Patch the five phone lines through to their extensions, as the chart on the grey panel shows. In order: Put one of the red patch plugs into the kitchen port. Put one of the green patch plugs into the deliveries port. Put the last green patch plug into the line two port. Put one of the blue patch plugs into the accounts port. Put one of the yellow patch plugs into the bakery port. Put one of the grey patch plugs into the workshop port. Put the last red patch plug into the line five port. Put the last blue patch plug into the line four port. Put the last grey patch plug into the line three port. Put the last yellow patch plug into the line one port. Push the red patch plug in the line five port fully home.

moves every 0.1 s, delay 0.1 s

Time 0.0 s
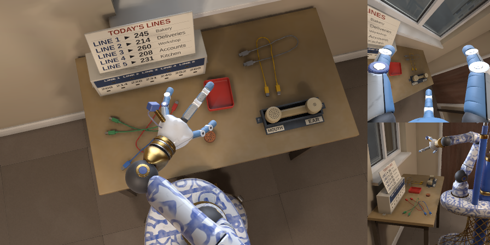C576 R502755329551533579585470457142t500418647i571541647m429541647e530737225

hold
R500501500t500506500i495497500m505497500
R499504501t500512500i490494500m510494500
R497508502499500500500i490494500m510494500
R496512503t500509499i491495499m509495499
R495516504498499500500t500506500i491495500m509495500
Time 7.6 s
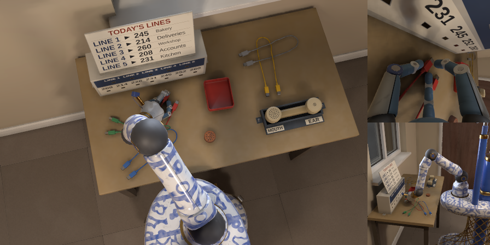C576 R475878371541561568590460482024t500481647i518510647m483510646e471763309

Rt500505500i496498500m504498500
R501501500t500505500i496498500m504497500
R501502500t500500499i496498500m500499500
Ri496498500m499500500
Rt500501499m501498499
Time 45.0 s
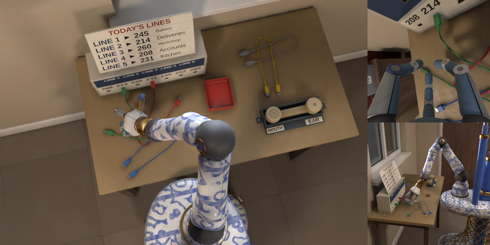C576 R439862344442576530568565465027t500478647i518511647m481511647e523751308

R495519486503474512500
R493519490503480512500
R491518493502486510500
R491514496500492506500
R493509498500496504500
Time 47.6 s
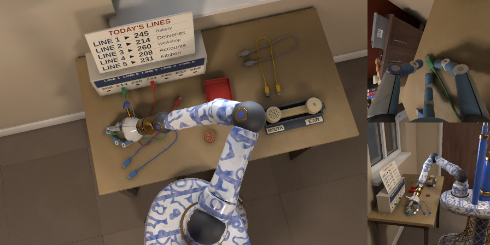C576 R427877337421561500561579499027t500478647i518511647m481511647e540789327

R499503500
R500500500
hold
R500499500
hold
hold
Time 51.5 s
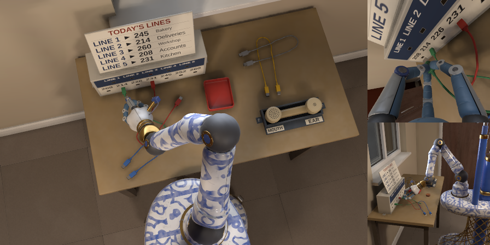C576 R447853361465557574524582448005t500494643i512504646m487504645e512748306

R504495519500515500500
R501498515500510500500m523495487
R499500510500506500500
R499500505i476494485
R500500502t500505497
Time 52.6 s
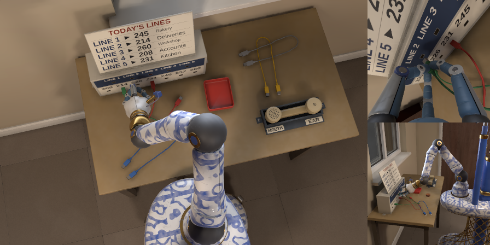C576 R450851371482557580513582444005t500495643i512504646m487504645e508750308

R499500504i475495485m523494486
R499500504500498500500
R499500504
R500500504
R500500505
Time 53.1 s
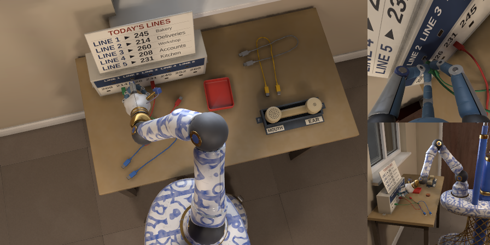C576 R449851373479557579514582445005t500494643i512504646m487504645e509750309

R499500505
R499500505
R499500505
R499499505
R499499506501500500500t500503499
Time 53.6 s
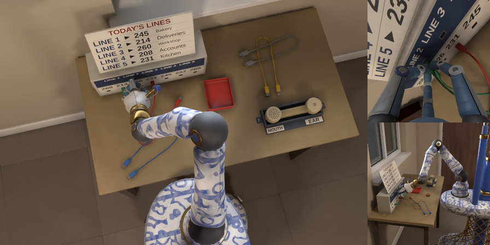C576 R448851375479557579514582444005t500495642i512504646m487505645e509751309

R499500506m524494486
R499500506t500502499
R499499507
R500500500500500500500i475494484
hold
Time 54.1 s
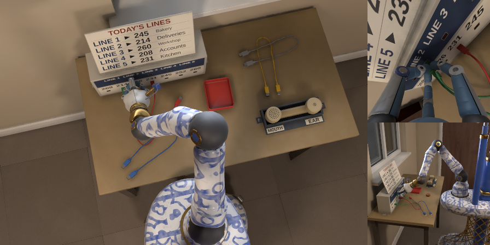C576 R448851376479557579514582445005t500495643i512505646m487505645e509751310

Rm524494486
hold
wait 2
R500499500t500501500i482494490m517494491
R501499499i494499498m505499498
R501500498501500500500t500499500i500501500m500501500
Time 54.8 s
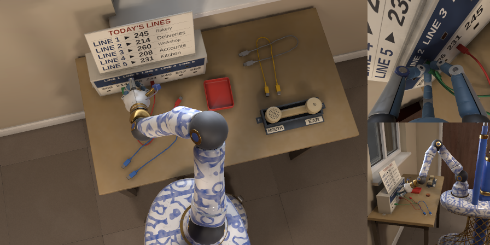C576 R448851376479557579514582445006t500494643i512504646m487504645e509751310

R501500497502501500500i501501500m499501500
R501500494503502500500t500498499i501501499m499501499
R501499490504502501500t500496504i499502500m500503501
R502499490504502501500t500497504i499503500m500503501
R502499492504502501500i500503500m499503501
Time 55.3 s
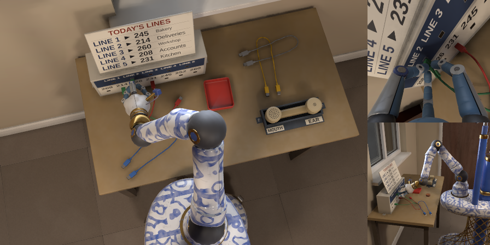C576 R449851372481552583512585450012t500491646i514507646m485508646e508752310

R501499496t500503501i500501500
Rt500505500
R500500500t500505500i501500501
Rt500509495i488493494m513493494
Rt500501500i499499500m502499500
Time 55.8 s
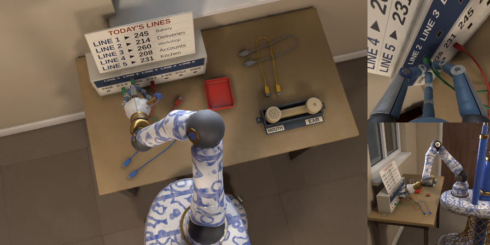C576 R449851371482550585511587451007t500497646i513507646m486508646e507752311

Ri497498501m503499501
Ri499499502m500500502
Ri497498501m503498501
Ri495498500m504497500
Ri494497499m504497500
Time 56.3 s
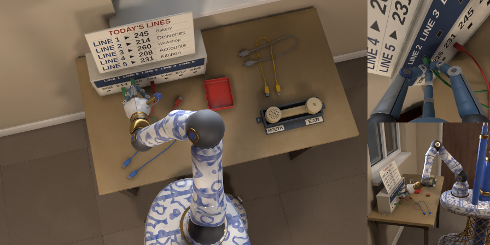C576 R449851371482550585511587451002t500495647i510505648m490506647e507752311

R500500501t500501500i494497499m505497500
R499500504m506497500
R499500506t500504498i494497497m504498497
R499499507t500505497i493496496m506497496
R498499509
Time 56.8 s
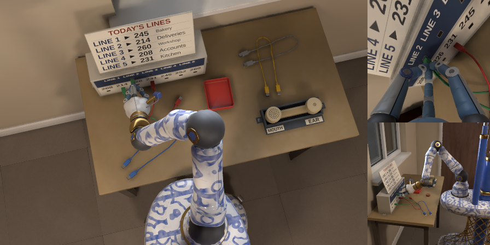C576 R449851372482551584511586451001t500495647i508506648m491506648e507752311

R497499510
R497500511
R498500512i493494496
R498500513
hold
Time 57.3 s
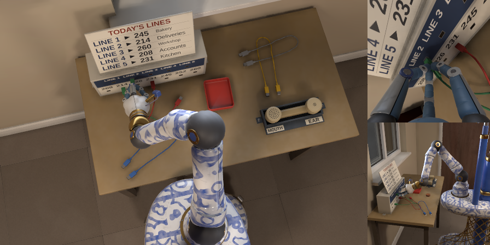C576 R449850374482551584512586450003t500497646i510507648m489507648e507752311

hold
Rt500504498i488493494m510493495
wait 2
R500500504t500497500i493496495m506495496
R501500500t500488501i501501497m498500498
R501499499t500481501i507504498m493503498
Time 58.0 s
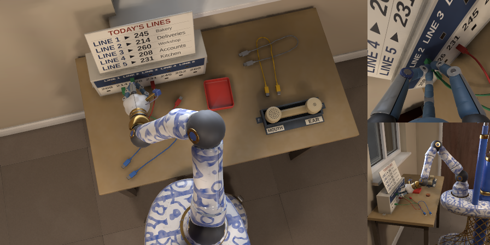C576 R449850374482551584512586451002t500497645i511506648m489507648e507752311

R501499498i509506499m491505499
R501499496i508505501
R501498494m496502501
hold
hold
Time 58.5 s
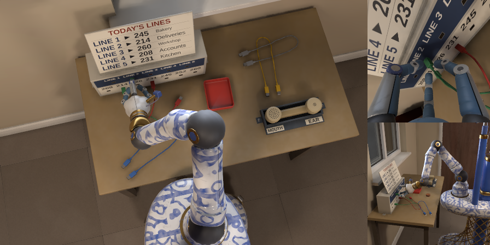C576 R449850372482550585511587451027t500479646i518511646m481511646e507751310

hold
R501498496500499500500
R502497492499497500500
R503495487496494499500
R503496483494490498500
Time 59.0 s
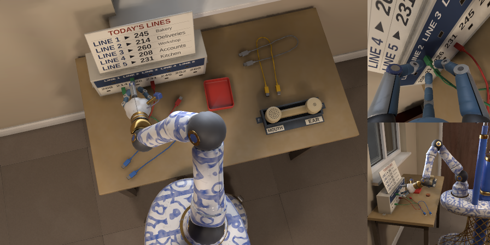C576 R450849369479551583513586450027t500479646i519511647m481511647e509748307

R503498480492484497500
R503502478489478495500
R503505476488474493500
R502507476489471492500
R502506477490469492500
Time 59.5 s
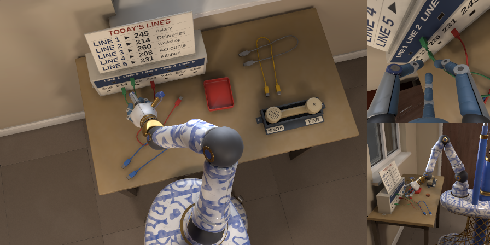C576 R450850356457567560540574446027t500479646i519511647m481511647e520741295

R502505477492468493500
R502505477495466494500
R502505478497466495500
R501507477499466497500
R500510477499465499500
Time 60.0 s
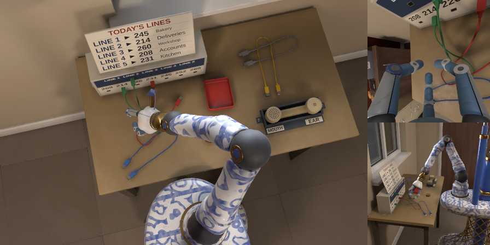C576 R450853342441578520575562476027t500479646i519511647m481511647e538749298

R500513478499465501500
R500516477499466503500
R500518476498467505500e524549529
R499519477497468507500
R498520478496471508500
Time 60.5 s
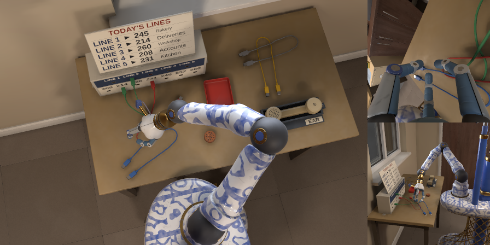C576 R450862328437575478571566525027t500479646i519511647m481511647e552773313

R496520478495474508500
R494519481495479507500
R493516485496485505500
R494511489497491503500
R495507493498495501500
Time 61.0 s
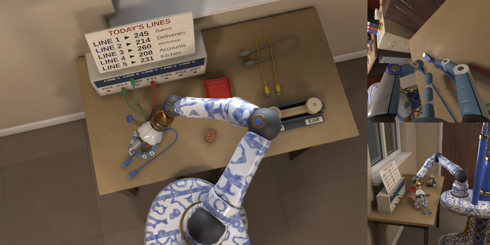C576 R447871316443564448547577544027t500479646i519511647m481511647e550793324

hold
R499501500500499500500
R500500500
hold
hold
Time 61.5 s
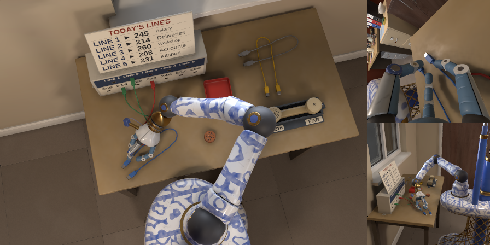C576 R447873315445563445544578544027t500479646i519511647m481511647e549794325

R499500499
R497502498
R497503497
R497503497500499500500
R497502497
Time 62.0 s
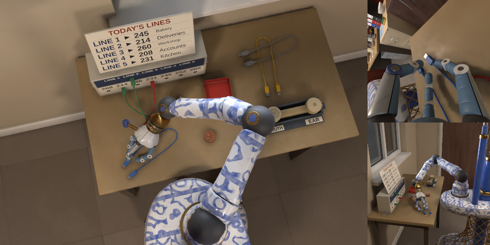C576 R445874314445563445544578545027t500479646i519511647m481511647e547794326

R497502498e498505502
R497503497500499500500
R497503497
R496503497
R497503497
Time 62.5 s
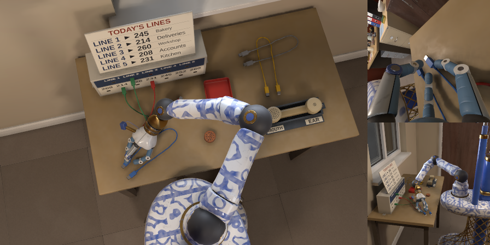C576 R443875312446563444544578545027t500479646i519511647m481511647e546796327

R498503498
R498503499
R499504499
R499504499
R500503499
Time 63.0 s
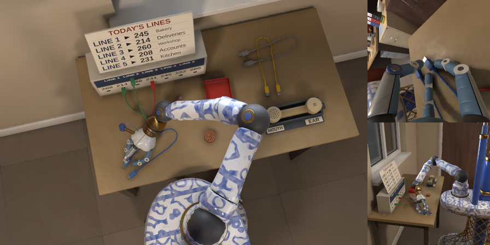C576 R442877312446563444544578545027t500479646i519511646m481510647e545797327

R500499500
hold
hold
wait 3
R498500498500499500500
R496500496t500502500i498499500m503499500
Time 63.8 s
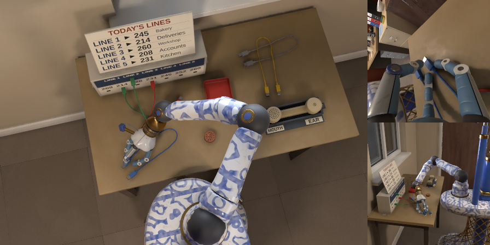C576 R442877311446563444544578545027t500479646i519511647m481510647e544797328

R496500496500499500500t500504500i496497500m505498500
R497501497
R498502499t500504500i496497500m505497500
Rt500504500i495498500m505497500
R500501500t500504501i499500500m501500500
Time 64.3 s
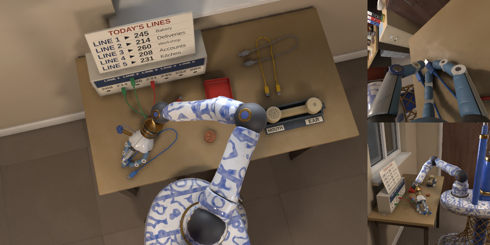C576 R441878310447563443543578546017t500483646i515508647m486508647e543797328

R500502500t500504500
Rt500505500m500501499
Rt500505500
Rt500505500
Rt500505500
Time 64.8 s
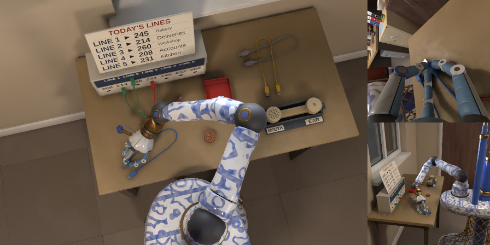C576 R441878310446563443543578546011t500490647i515507646m486506646e543797328

Rt500502500i498501500m501501500
Rt500506496i490496495m509496495
Rt500512492i482492490m517492490
Rt500516490i478489486m522489486
Rt500514491
Rt500513492
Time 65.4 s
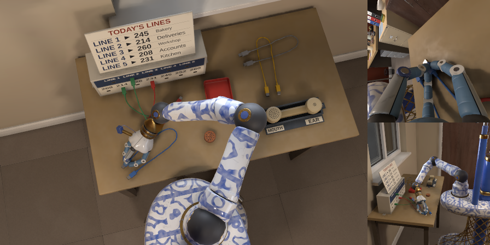C576 R441878310446563443543578546006t500495645i513505646m488505645e543798328

hold
hold
R500497501500501500500
R501492503500503500500
R501487505500507500500
R500484508500512501500
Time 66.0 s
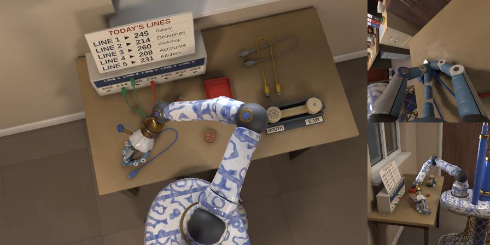C576 R441875311443563447546578543005t500495644i513505646m488505645e545795327

R498483513500517501500
R497482516500522501500t500511493i478491486m521491487
R495484518499525501500
R494487520499527502500
R493490521500528502500
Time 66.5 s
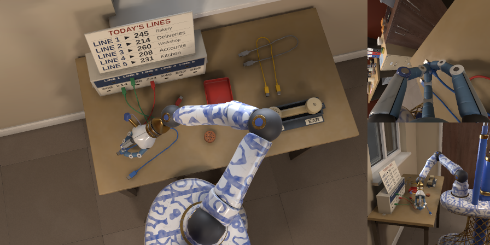C576 R438866322425561475558579520005t500496644i513506645m488505645e552785319

R493493520500529502500
R493495520500529502500
R492495520500529501500t500510494m522492487
R492493519500529501500e475475500
R491489519501529501500e469474501
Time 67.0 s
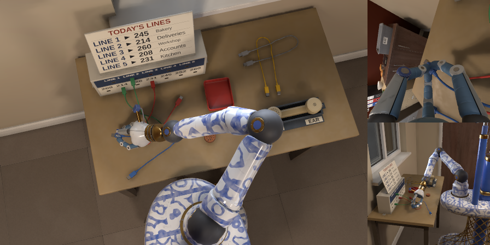C576 R434863334422560518558580486005t500496644i513505645m488505645e546773317

R491485519501530502500e464474500
R491485519501530501500e459476500
R490488520501529501500i477492486e455482503
R490494521501529501500e451492507
R489504522502529501500
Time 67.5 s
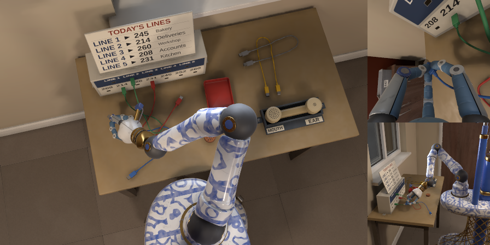C576 R430857347442558558540582459005t500496644i513506646m488506645e524763319

R488513522502529500500
R489519523501527500500t500509495m523492486
R489522522501524500500
R491520520501519500500
R492516518501514500500
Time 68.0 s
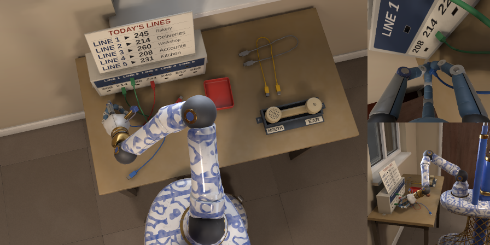C576 R426866360474556579518583447005t500496644i513506646m488506645e501776328

R494511513500509500500
R496506509500505500500
R498502504
R500501501500501500500
R500500500i476492485m524493486
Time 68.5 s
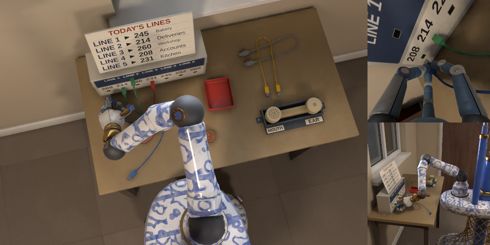C576 R425869365482556581513583446005t500496644i513506646m488506645e496781330

hold
hold
Rt500508496
R500500501
R499500503500501500500
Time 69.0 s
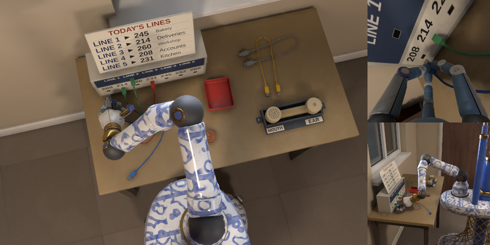C576 R425869365482556581512583446005t500496645i513506646m488506645e496781330

R499500504i476493485
R499500504500501500500m524492485
R500500504500502500500
R499500504
R498499504500501500500
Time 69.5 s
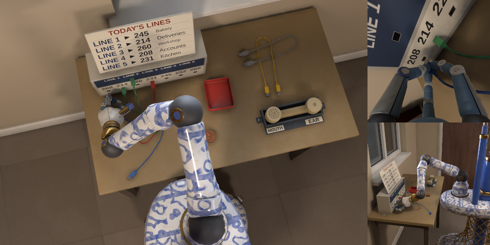C576 R425870367485556582511583445005t500496645i513506646m488506645e495782330

R499499505
R499500505t500507496
R499500505
R499499505
R499499505m524493485
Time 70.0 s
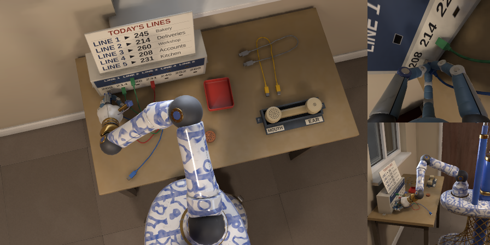C576 R424870370485556582511583445005t500496645i513506646m488506645e495782330

R499500506
R499500506
R499500506t500506497
R499500506
R499500507i475492485
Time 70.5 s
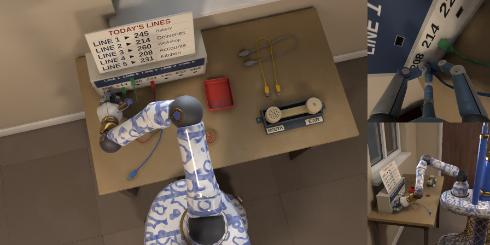C576 R423869371485556581511583445005t500497644i513507645m488507645e495782330

R500500500i475492485
Rt500504498
Rt500505497
hold
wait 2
R501500500t500502499i487496494m513496494
